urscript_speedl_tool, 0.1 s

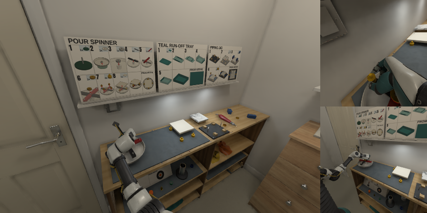R -237 514 606, -66 62 43, 54 -1 84, 11, tips 13 28 124, 18 65 125, 6 45 63, -10 43 56, -22 42 51. Base. Head -38 24. Camera 618, 1 44 90, 100 -2 0

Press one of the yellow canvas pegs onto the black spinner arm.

speedl(in_tool([0.000, 0.000, 0.000, 0.00, 0.00, 0.00]), a=5)
rq_move(222)
set_thumb([0.000, -0.031, 0.000])
set_index([-0.003, 0.012, 0.000])
set_middle([0.000, 0.000, 0.000])
set_ring([0.000, 0.000, 0.000])
set_little([0.000, 0.000, 0.000])
set_base([0.000, 0.000, 0.00])
set_head([0.00, 0.00])
